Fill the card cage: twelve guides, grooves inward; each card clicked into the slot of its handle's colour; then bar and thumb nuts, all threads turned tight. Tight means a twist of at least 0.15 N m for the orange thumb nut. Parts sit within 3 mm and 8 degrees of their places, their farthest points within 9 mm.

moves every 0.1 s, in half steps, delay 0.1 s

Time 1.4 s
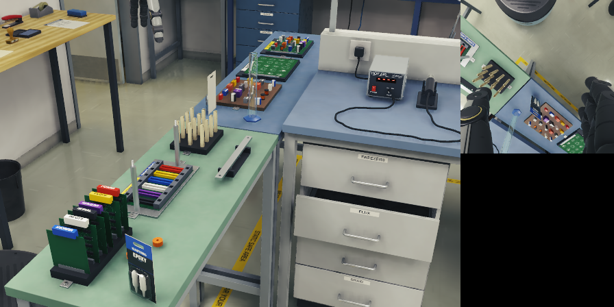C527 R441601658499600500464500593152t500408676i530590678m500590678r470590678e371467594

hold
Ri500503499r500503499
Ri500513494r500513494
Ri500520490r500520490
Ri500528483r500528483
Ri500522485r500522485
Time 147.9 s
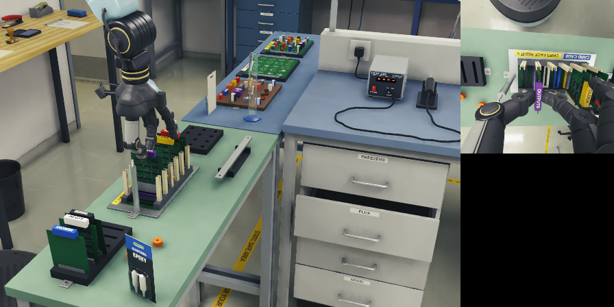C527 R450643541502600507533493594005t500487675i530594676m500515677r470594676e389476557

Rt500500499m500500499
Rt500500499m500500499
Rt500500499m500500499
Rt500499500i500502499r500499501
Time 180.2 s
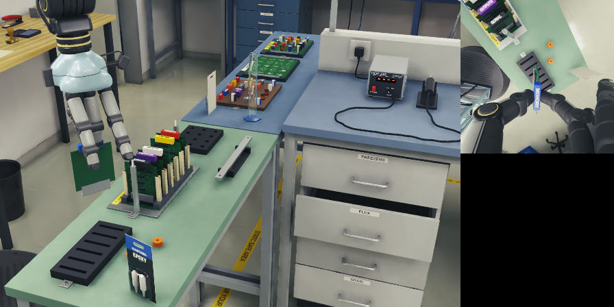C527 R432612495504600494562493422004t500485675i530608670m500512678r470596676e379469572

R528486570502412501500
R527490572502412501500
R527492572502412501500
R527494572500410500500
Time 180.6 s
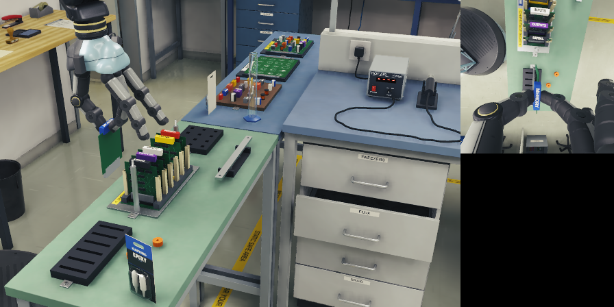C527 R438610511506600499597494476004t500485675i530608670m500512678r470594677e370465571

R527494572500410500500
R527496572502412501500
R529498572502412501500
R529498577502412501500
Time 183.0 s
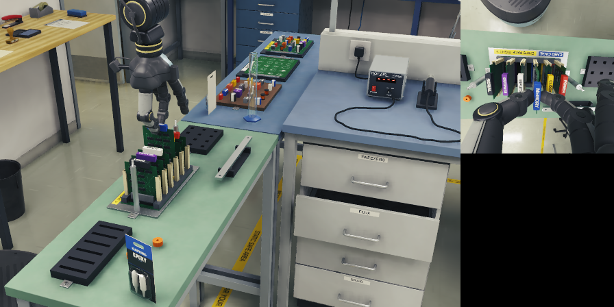C527 R456633557502600507533493594004t500485675i530608670m500512678r470594677e385472573

R500544500t500526487m500458474
R500536500t500521490i500499500m500465480r500499500
R498526499t500514494m500476488
R498516499t500505498i500501500m500491497
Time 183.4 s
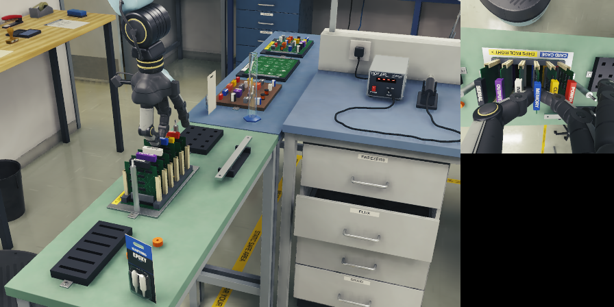C527 R456642557502600507533493594004t500484675i530606671m500512678r470594677e392477571

R498512499t500499500i500500501m500499500r500501500
R498510499502500501500i500498502m500499500
Rt500498500i500500501m500500499
Rm500501500
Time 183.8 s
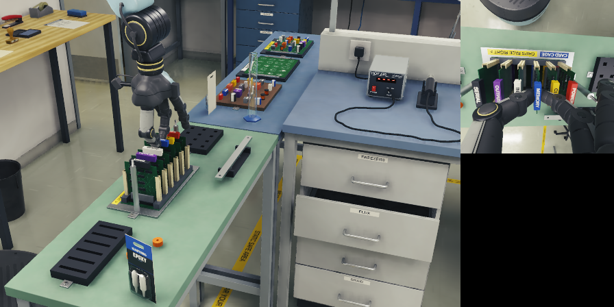C527 R456643557502600507533492594005t500485674i530606671m500514678r470594677e393477571

Rt500496501i500502499m500502500
R498508499t500495501
R498496499t500494501
R498482499t500493502m500502501e487492509
R501476507500500500500m500502501e485488517
R506478519t500495501
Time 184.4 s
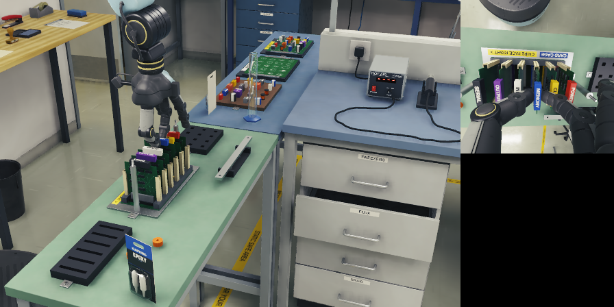C527 R456641557502600508533492594011t500482674i530608671m500516678r470594677e392477571

R508490524t500500501i500508494m500502500r500514493
R507504521i500509493r500520488
R503518513i500509493r500521487
R501524503i500510492r500517488
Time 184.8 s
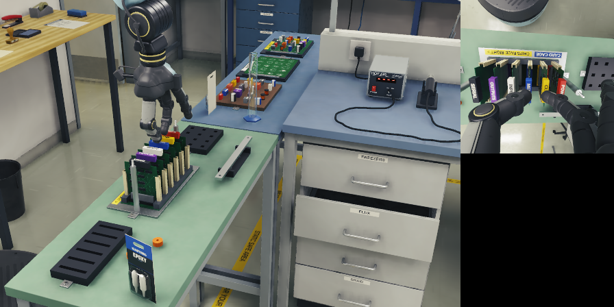C527 R457639561502600507533492594015t500479676i530613667m500517678r470605671e391476574

R500520500t500500501
Rt500498502
Rt500497502i500502498
Rt500496503
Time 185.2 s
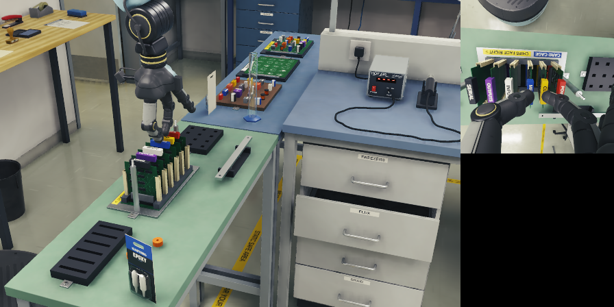C527 R457640561502600507533493594012t500483674i530622659m500518678r470622660e392476575

Rt500495503
R501520503
R501524503t500494503m500500501
hold
Rt500494503
Rt500494503
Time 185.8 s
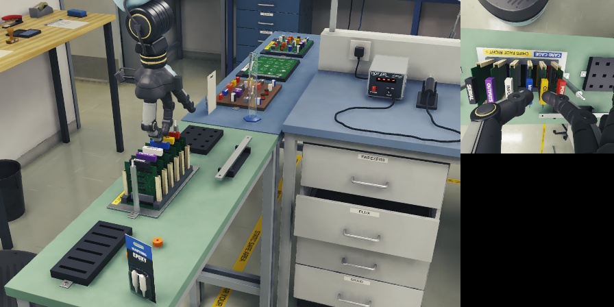C527 R457640561502600507533493594013t500481675i530623658m500518677r470622660e392476575

Rt500494504
R500522500t500491504m500503502r500501499
R500510500t500486504i500501499m500508502r500502498
R501496503t500485503m500509501r500502498
R508478506t500484503m500509501r500504497
R519464512503504499500i500501499m500502500r500504496
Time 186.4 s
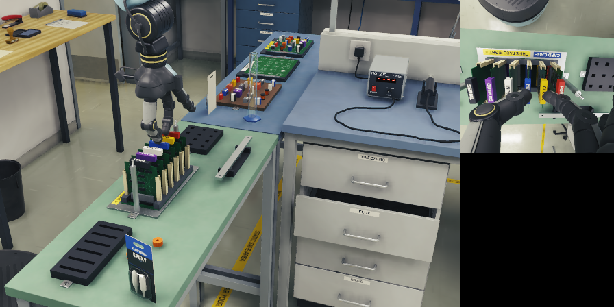C527 R457640561501600507533493594024t500475677i530623658m500523679r470621660e391476575

R542470528500516500500t500500499m500499499r500503497
R564486546500530500500t500506498m500498499
R581500556500552500500t500507498
R582504559500572500500m500499500
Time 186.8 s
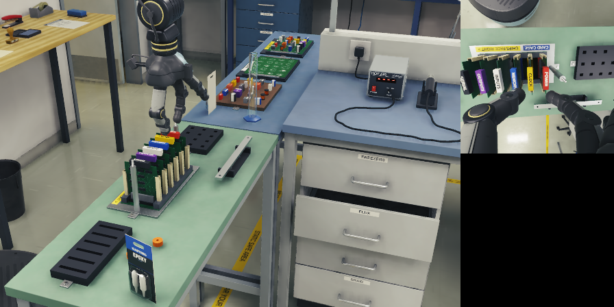C527 R466634567502600507544493589033t500468677i530624657m500525678r470625657e391476580

R579508557501580498500t500503499
R575512555501580498500e535540582
R572516552501580498500e535546587
R572520552499580497500e536552585
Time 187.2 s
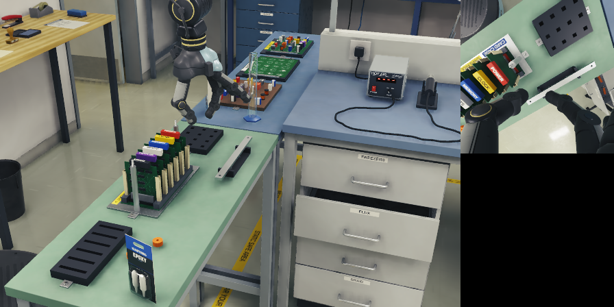C527 R483636578505600505585493552028t500473676i530624657m500524678r470625657e400484595

R572530549499580497500
R570540548499580497500
R561552544499570497500
R549562536499552497500
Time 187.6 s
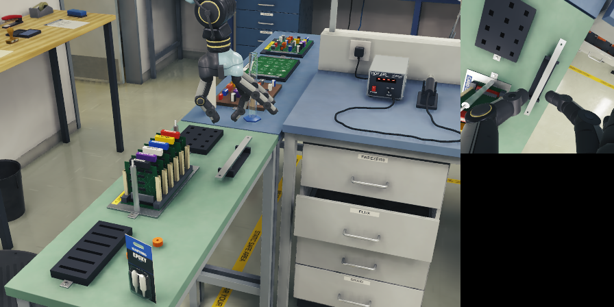C527 R498642589507600500600493496027t500473676i530624657m500524678r470625657e408497613

R534562521501534498500
R519554512501518498500
R507538504501508498500
R502524501
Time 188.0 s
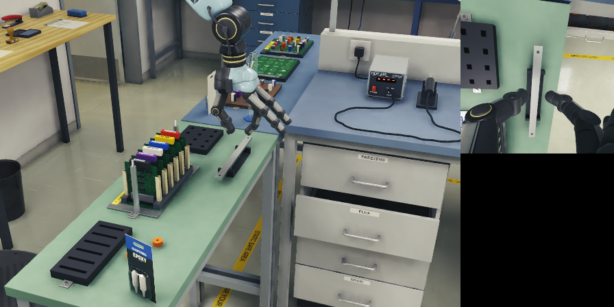C527 R506654595507600498594493468027t500473676i530624657m500524678r470625657e416510621

R502514501
R500506500
hold
hold
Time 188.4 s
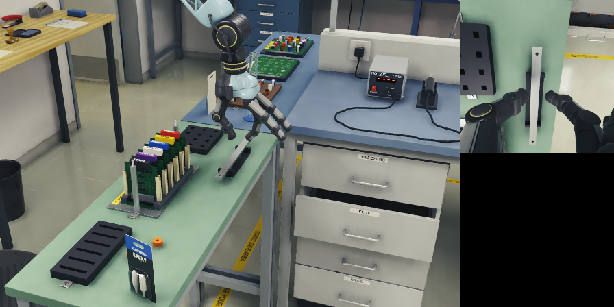C527 R506658595507600498594492467027t500473676i530624657m500524678r470625657e417512621

hold
R497502492499500502500
R493506483
R487514471
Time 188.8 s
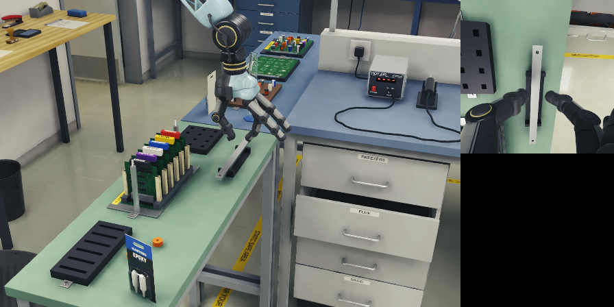C527 R506658594507600498594493467027t500473676i530624657m500524678r470625657e417512621

R485520463
R487528462e513510488
R491532469e513516491
R492532480e513516491
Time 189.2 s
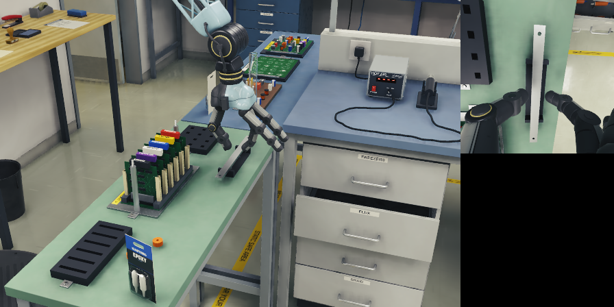C527 R503663587507600498594493467027t500473676i530624657m500524678r470625657e419513618

R494526486t500502500m500498500e512512490
R497516492t500505500m500495500e507508495
R499510497t500509500m500495500e505506498
Rt500505500m500495500e502502501
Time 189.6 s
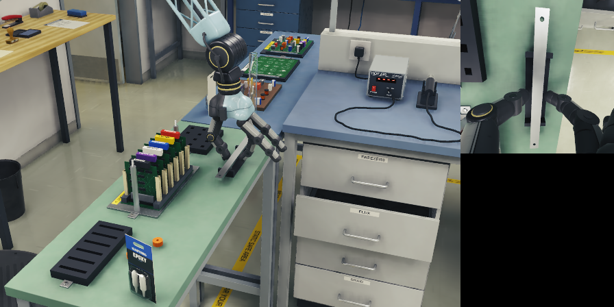C527 R502668584507600498594493467022t500476676i530624657m500521678r470625657e422516616

Rt500505500m500495500
Rt500501500m500499500
R499500502t500512495i500497503m500482492r500497503
Rt500523489i500493505m500466482r500493506
Rt500528486i500493506m500459476
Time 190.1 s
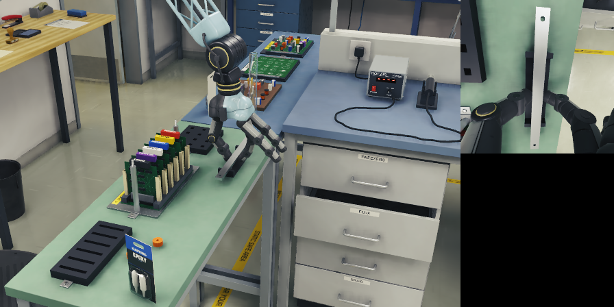C527 R502668584507600498594493467014t500480676i530624657m500518678r470625657e422516616

R500492500i500492506r500492506
R500478500t500529485i500492506m500458474r500492506
R498458499i500492506r500492506
R494436495i500492505r500492505
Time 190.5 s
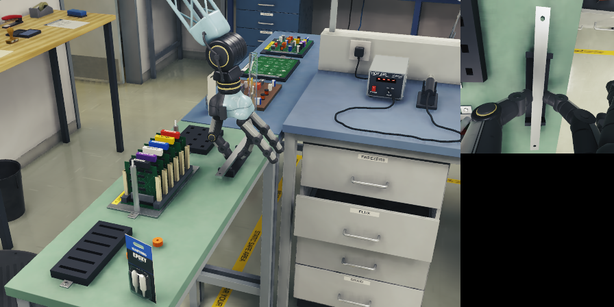C527 R502666584507600498594493467011t500482675i530615665m500517677r470615665e421515616

R487422489i500492505r500492505
R477418484i500492505m500457474r500492505
R464424478i500492505r500492505
R454432471499500502500i500492504r500492504
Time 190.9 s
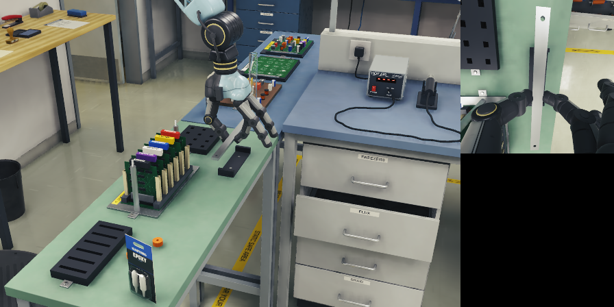C527 R499651583507600498594493467011t500482675i530605671m500517677r470606671e414504615

R443442462
R433450455i500495502
R425458449i500496502r500496501
R419468446e453452474
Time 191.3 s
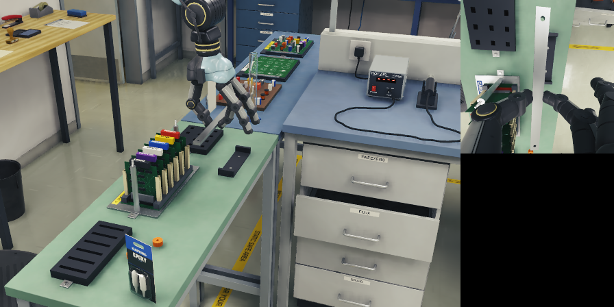C527 R488639575507600497594493467011t500482675i530597675m500517677r470598675e403492611

R416478445
R414484444
R415488442499502502500
R419496446
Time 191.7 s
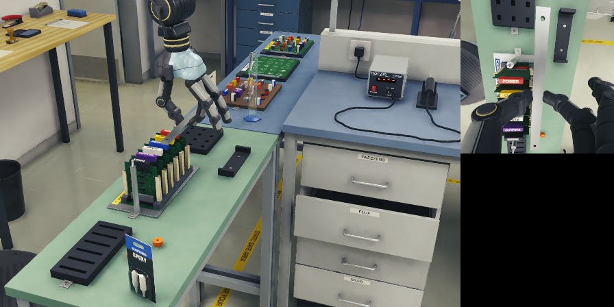C527 R470633563507600498594492467011t500482675i530594677m500517677r470594676e393481603

R432504457
R453512470
R473516482
R490516493
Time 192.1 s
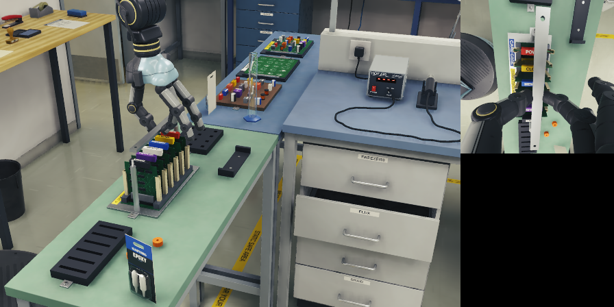C527 R456634554507600497594493466011t500482675i530594677m500517677r470594676e388476596

R496510498
R498504499
hold
hold
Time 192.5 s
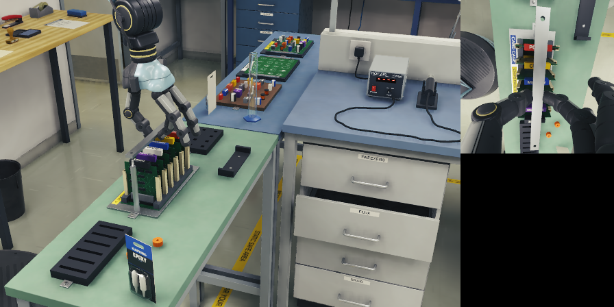C527 R454636553506600497594493466011t500482675i530594677m500517677r470594676e389477595

hold
R502502501
R500504500500498500500
R500506500
R500506500
R500508500
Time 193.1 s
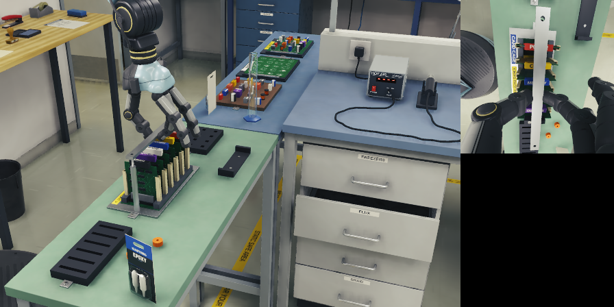C527 R454637553506600497594493467011t500482675i530594677m500517677r470594676e390477595

R500510500
R500510500
R500510500
R500510500
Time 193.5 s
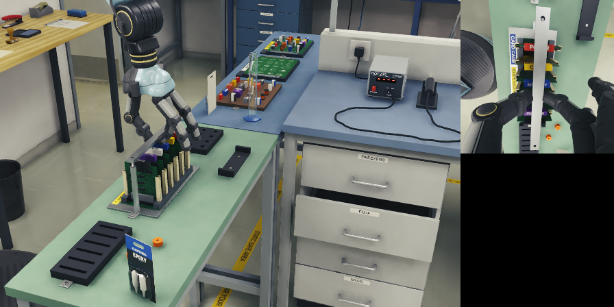C527 R454639553506600497594493467011t500482675i530594677m500517677r470594676e391478595

R500510500
R500512500e512508504
R500512500
R500512500
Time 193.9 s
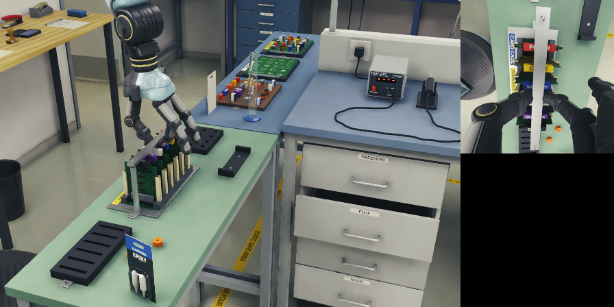C527 R454642553506600497594493467011t500482675i530594677m500517677r470594676e393479595

R500498500
hold
hold
hold
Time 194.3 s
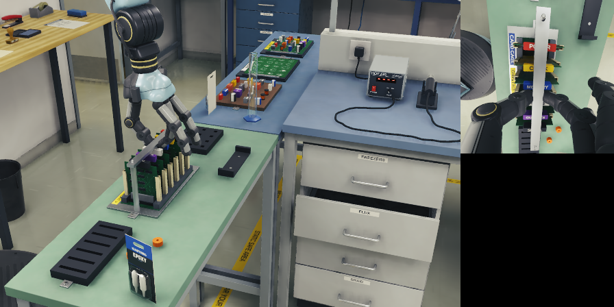C527 R454642553506600497594493467011t500483674i530594677m500517677r470594676e394479595

hold
hold
Rt500524488m500461478
Rt500510496m500482493
Rt500499500m500499500
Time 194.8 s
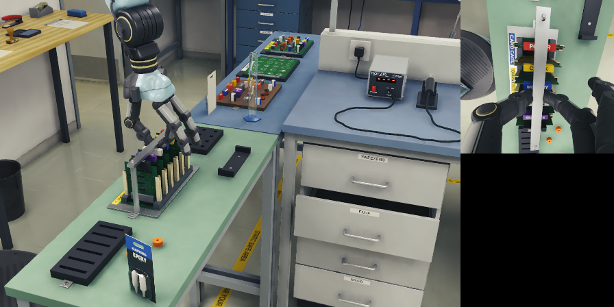C527 R454642553506600497594493467011t500483674i530594677m500517677r470594676e394479595

Rm500501500
R499498502
R499496502t500499500
R499486502t500498500i500502499m500501500r500502499
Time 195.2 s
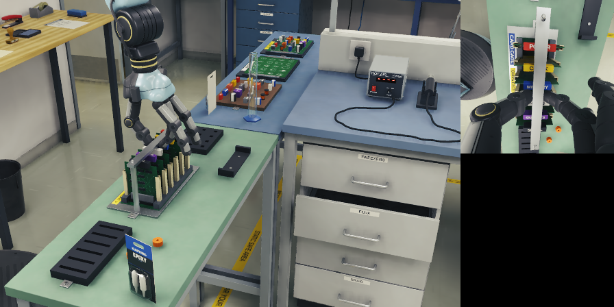C527 R454642553506600497594493467015t500481675i530594677m500520678r470594676e394479595

R500472500t500493500i500509496m500506499r500509496
R500458487500498500500t500491500i500517491m500507499r500519490
R497454470500494500500t500493501i500520488m500505500r500517490
R496466440501486503500i500519487r500516489
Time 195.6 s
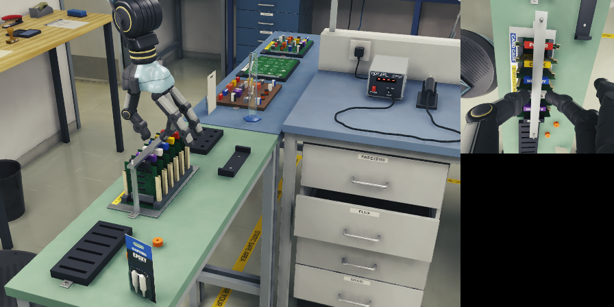C527 R454635552507600497595493468027t500474675i530606671m500525677r470607670e390477595

R493482411501476503500i500514490r500513491
R494496401501464503500i500509493r500511492
R494500405500454504500i500504496
R494504410500446504500i500502498r500502498
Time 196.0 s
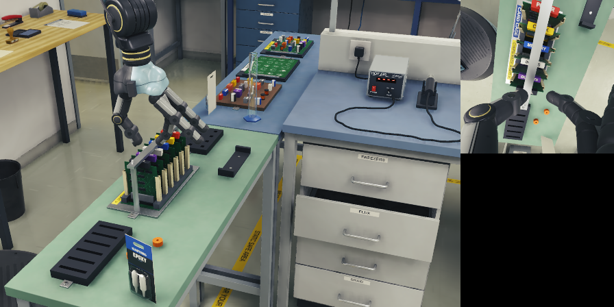C527 R453632534505600499599495489030t500472676i530622659m500526678r470623658e389475584

R495508408500442504500i500503497r500502498e521514432
R492510404500440504500i500503497
R495516403498436504500i500505496
R495524399498432504500
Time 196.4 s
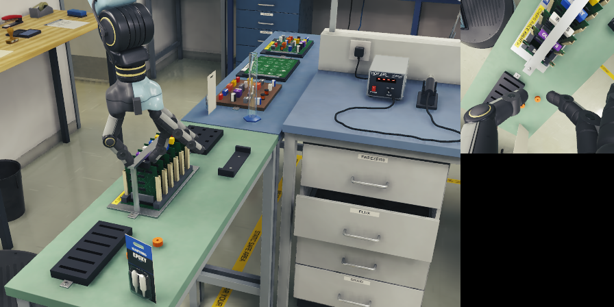C527 R451634514502600501595498532030t500472676i530621660m500526678r470622659e393478569

R494532401496434504500i500504497
R494538410496436504500i500501499
R495546421496444503500
R495554430497454501500r500503497
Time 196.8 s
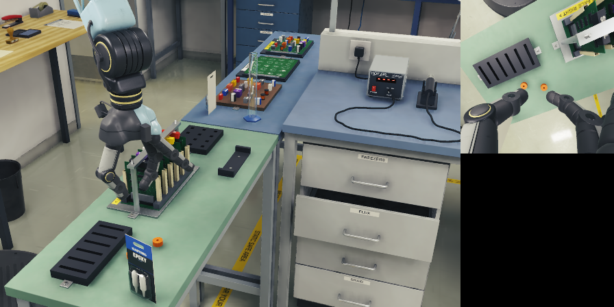C527 R450641494498600500569502573030t500472676i530625657m500526678r470622659e398484552

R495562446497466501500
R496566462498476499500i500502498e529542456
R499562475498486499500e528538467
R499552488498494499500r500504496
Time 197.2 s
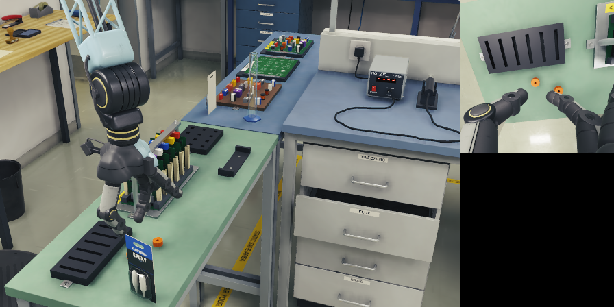C527 R449654483498600499550502587030t500472676i530623659m500526678r470622659e403492539

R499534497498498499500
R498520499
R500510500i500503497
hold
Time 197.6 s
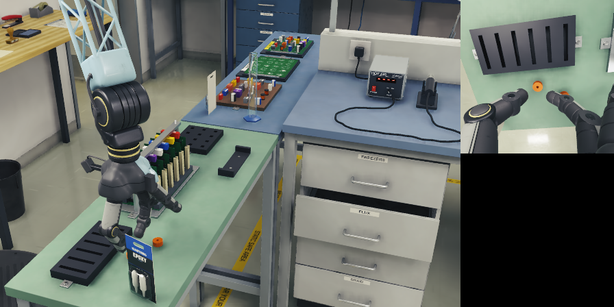C527 R449661482498600498548503587030t500472676i530623659m500526678r470622659e407497535

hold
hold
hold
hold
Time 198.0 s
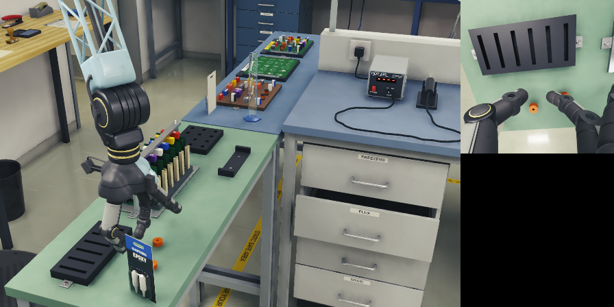C527 R449662482498600498549503587030t500472676i530622659m500526678r470622659e407498535

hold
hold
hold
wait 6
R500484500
